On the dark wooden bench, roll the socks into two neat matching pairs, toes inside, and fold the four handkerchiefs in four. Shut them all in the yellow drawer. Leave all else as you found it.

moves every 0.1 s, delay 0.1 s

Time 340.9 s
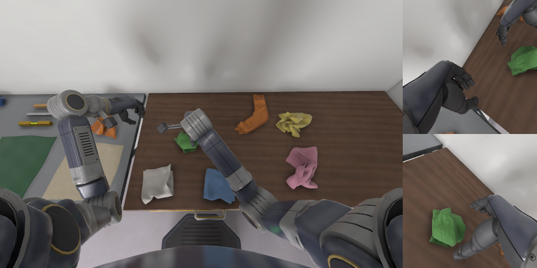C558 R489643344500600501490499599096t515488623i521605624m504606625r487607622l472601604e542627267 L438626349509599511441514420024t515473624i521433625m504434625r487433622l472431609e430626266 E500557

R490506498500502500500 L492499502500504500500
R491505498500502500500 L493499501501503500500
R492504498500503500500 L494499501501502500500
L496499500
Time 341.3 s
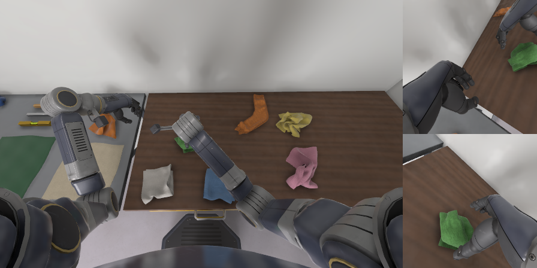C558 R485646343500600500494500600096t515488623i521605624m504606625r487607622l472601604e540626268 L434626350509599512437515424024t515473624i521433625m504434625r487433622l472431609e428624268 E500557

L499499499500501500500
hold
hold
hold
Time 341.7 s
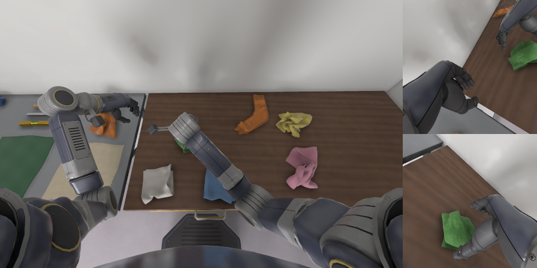C557 R484646343500600500495500600096t515488623i521605624m504606625r487607622l472602604e540626268 L433626351510599511436515424024t515473624i521433625m504434625r487433622l472431609e427624268 E500557

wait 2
L502500499
hold
L502499499
R501500499
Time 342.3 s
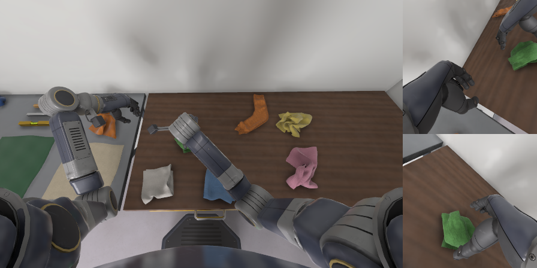C557 R484646343500600500495500600096t515488623i521605624m504606625r487607622l472602603e540626268 L433626351510599511436515424024t515473624i521433625m504434625r487433622l472431609e427624268 E500557

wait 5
R501501499
R501502499
R501504499
R501505499
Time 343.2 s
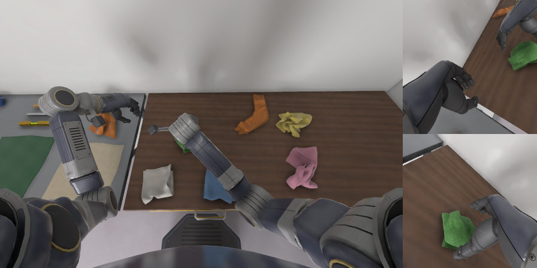C557 R484647343500600500495500600096t515488623i521605624m504606625r487607622l472602603e540626268 L433626351510599511436515424024t515473624i521433625m504434625r487433622l472431609e427624268 E500557

R502505499
R502505499
R501505499
R500505499
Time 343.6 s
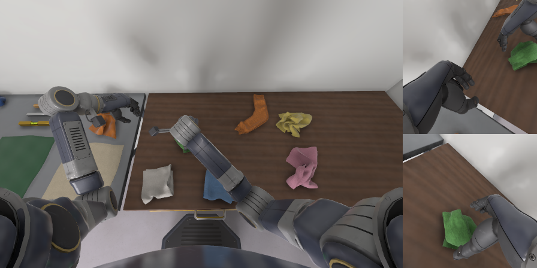C557 R484650343500600500495500600096t515488623i521605624m504606625r487607622l472603603e540626267 L433626351510599511436515424024t515473624i521433625m504434625r487433622l472431609e427624268 E500557

R501504499
R501504499
R501505500
R501505500
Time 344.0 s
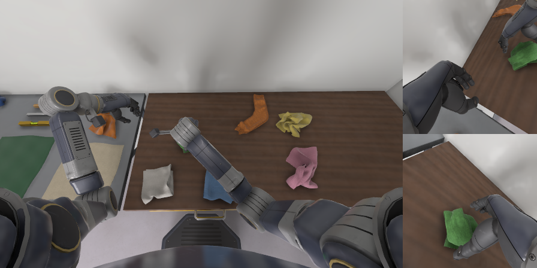C557 R484652343500600500495500600096t515488623i521605624m504606625r487607622l472603603e541627266 L433626351510599511436515424024t515473624i521433625m504434625r487433622l472431609e427624268 E500557

R501505499
R501505499
R501505499
R501505499
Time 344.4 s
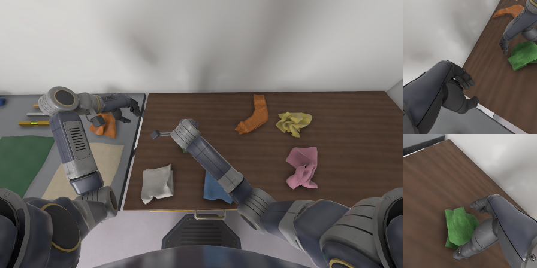C557 R484654343500600500495500600096t515488623i521605624m504606625r487607622l472603603e541627266 L433626351510599511436515424024t515473624i521433625m504434625r487433622l472431609e427624268 E500557

R501505499
R501505499
R501505499
R501505499
